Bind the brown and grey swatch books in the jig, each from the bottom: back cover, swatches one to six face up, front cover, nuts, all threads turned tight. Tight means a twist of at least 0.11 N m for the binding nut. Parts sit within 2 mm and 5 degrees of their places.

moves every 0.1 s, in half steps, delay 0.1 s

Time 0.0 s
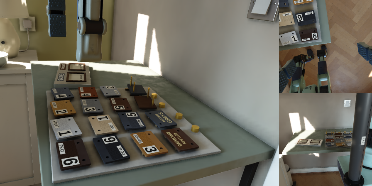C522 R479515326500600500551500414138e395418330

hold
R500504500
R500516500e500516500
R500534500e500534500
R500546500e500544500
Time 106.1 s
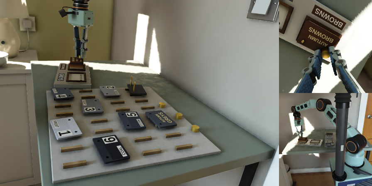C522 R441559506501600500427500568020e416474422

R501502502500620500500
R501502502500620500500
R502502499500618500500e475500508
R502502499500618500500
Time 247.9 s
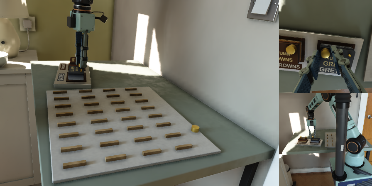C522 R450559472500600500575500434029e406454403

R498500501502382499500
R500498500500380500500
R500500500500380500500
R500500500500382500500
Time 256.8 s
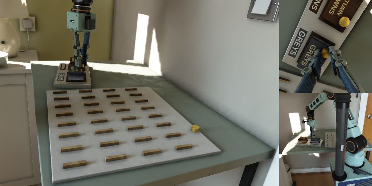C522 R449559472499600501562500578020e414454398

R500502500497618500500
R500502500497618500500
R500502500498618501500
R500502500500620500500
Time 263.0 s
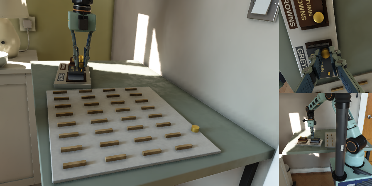C522 R449560472500600500597500523019e411454400

R500502500500620500500
R502502499498620501500
R502502499498620501500e475504516
R502502499498618501500
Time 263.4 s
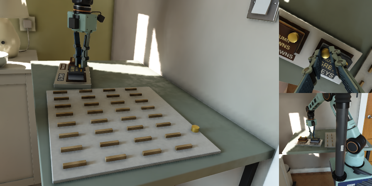C522 R449560472499600500578501437019e407454403

R502502499497618500500
R502502499497618500500
R502502499498618501500
R500502497500618500500
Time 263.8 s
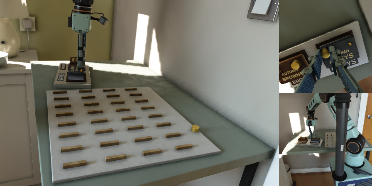C522 R450560472499600500489500401019e401456406

R500502497497620500500e469510516
R500502497497620500500
R502502499497620500500
R502502499498610501510
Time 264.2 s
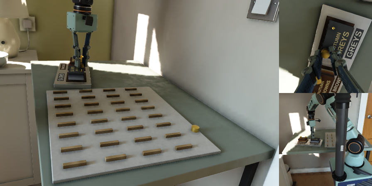C522 R449560472500600501422500438019e396457409

R502502499498570501500
hold
R498500501499504498500
R498500501499492498500
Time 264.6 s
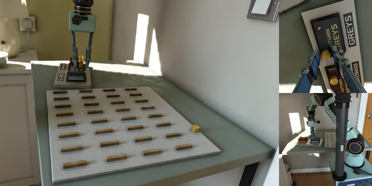C522 R450560472499600501403500475029e393459411

R500498500500448500500
R500498500500404500500
R502498499502386499500
R500500500503382500500
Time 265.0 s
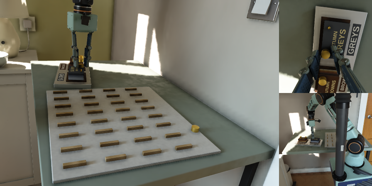C522 R450560472500600500425500434029e395458409

R500500500503380500500e521492488
R500500500502380499500
R498500501502382499500
R501498502500382500500
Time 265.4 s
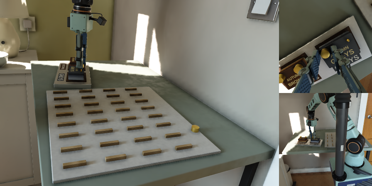C522 R449560472500600500506501400029e400456406

R501500502500382500500
R500500500502382499500
R500500500502382499500
R498500501500382500500
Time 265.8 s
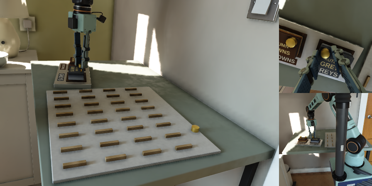C522 R450560472500600500582500442029e406454403

R498500501500382500500
R500498500500382500500
R500500500500380500500
R500500500500382500500e515498493
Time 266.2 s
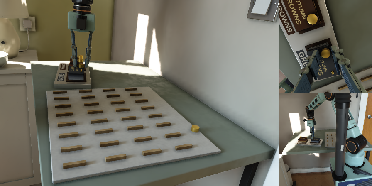C522 R449559472500600500592500539029e412454400

R499500498501382502500
R499500498503380500500
R502502499502382499500
R500500500500380500500
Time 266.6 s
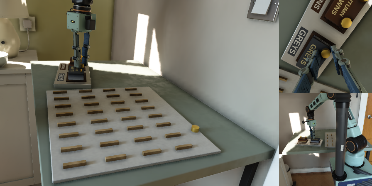C522 R449560472500600501537500593029e415454398

R500500500500382500500
R500500500500382500500
R499500498500382500500
R500500500500390500485e516504491
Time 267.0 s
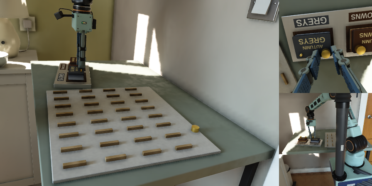C522 R449560472500600500451500587029e420454396

R502500499500432500500
R500500500500476500500
hold
hold
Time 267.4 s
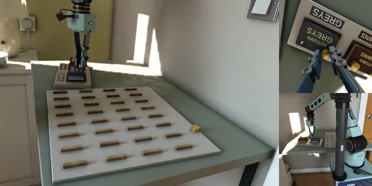C522 R449560472500600500420500559020e422455395

R500500500500500500493
R500500500500500500504
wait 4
R500500500500550500490
R500502500500598500500
